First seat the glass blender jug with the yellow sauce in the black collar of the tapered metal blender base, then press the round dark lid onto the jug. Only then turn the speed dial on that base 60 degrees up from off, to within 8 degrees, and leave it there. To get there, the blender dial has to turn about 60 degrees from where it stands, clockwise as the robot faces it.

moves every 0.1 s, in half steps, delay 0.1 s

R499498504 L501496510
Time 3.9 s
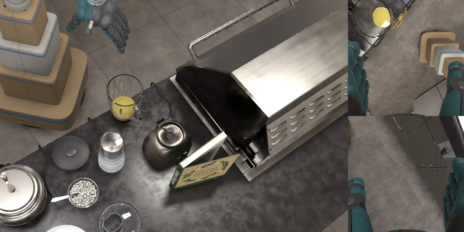C564 R290884440536589471503468405157t500404681i543593684m514593684r486593684l457593684e275857536 L480826478500600500401500517156t500597680i543407683m514407683r486407683l457407683e511755557

L501498510
L507504507499498499500
L516512504497494494500
L527522501496488493500
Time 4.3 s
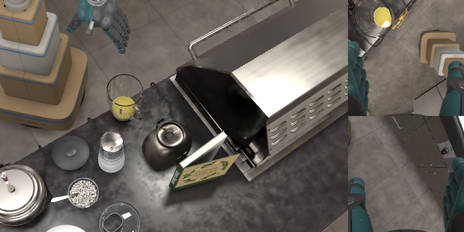C564 R290884440536589471503468405157t500404681i543593684m514593684r486593684l457593684e275857536 L481827478501600499401501516156t500597680i543407683m514407683r486407683l457407683e511756557

L537532497494484492500
L544542493491482489500
L549548490489478486500
R497496503 L551554486484474484500e524556490
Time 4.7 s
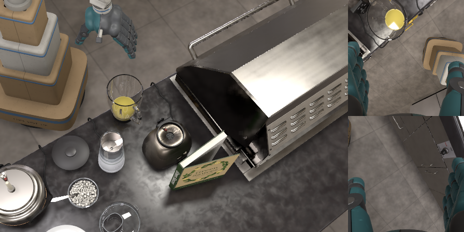C564 R290884440536589471503468405157t500404681i543593684m514593684r486593684l457593684e275857536 L489835474508600495400508504156t500597680i543407683m514407683r486407683l457407683e516764555

L549556481482472484500e527566490
L547556479477470486500e525578489
L541554476473468487500
L535554473472466489500
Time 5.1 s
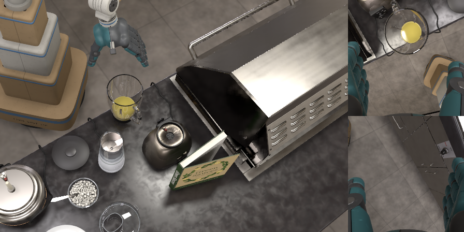C564 R290884440536589471503468405157t500404681i543593684m514593684r486593684l457593684e275856536 L499848467519597485403516480156t500597680i543407683m514407683r486407683l457407683e522778553

L528548472469466492500
L521542470467468493500
L517534472467470496500
L510528476469472497500
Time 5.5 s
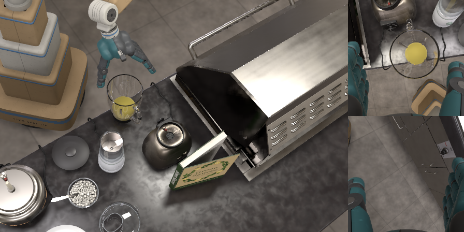C564 R290884440536589471503468405157t500404681i543593684m514593684r486593684l457593684e275857536 L505859458530591470412514454156t500597680i543407683m514407683r486407683l457407683e525796552

L506520480472474497500
L501514484475478500500
L500508489480484500500
L501506493486488500500
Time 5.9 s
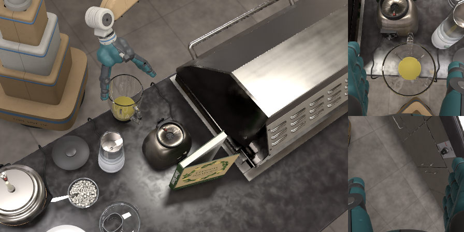C564 R290884440536589471503468405157t500404681i543593684m514593684r486593684l457593684e275857536 L506863453536584460422503437156t500597680i543407683m514407683r486407683l457407683e526811551

L501500499492494500500
hold
hold
hold
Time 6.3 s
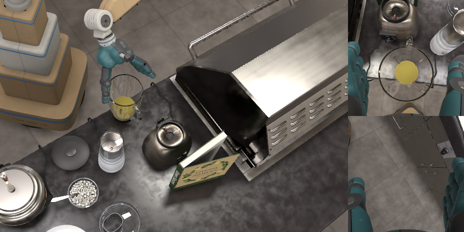C564 R290884440536589471503468405157t500404681i543593684m514593684r486593684l457593684e275857536 L506864451538582457425500434156t500597680i543407683m514407683r486407683l457407683e525816551

hold
hold
L500492508
L499490510
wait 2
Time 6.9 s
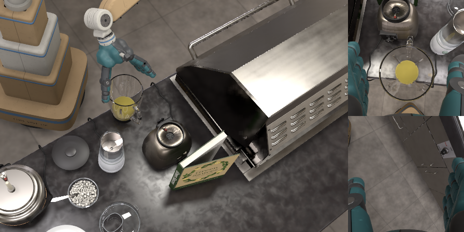C564 R290884440536589471503468405157t500404681i543593684m514593684r486593684l457593684e275857536 L506864452538582457425500434156t500597680i543407683m514407683r486407683l457407683e525814552

hold
L500516503
L499538501
L497552500
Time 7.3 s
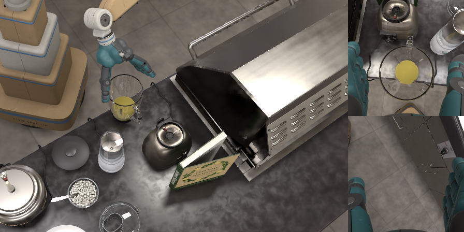C564 R290884440536589471503468405157t500404681i543593684m514593684r486593684l457593684e275856536 L506865452538582457425500434156t500597680i543407683m514407683r486407683l457407683e525816551

L496550501500502500500
L497544503
L499538504
L497534506
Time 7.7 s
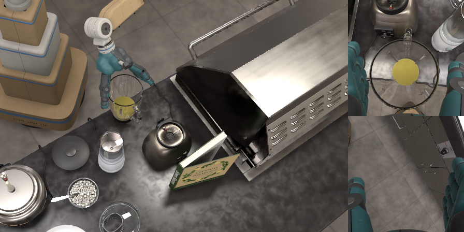C564 R290884440536589471503468405157t500404681i543593684m514593684r486593684l457593684e275857536 L506876451537582457424500435156t500597680i543407683m514407683r486407683l457407683e522832552

L497528506
L500514506
hold
hold
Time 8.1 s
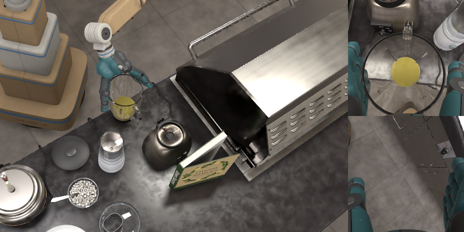C564 R290884440536589471503468405157t500404681i543593684m514593684r486593684l457593684e275857536 L505883451537582457424500435156t500597680i543407683m514407683r486407683l457407683e520839553

hold
hold
hold
L499494501
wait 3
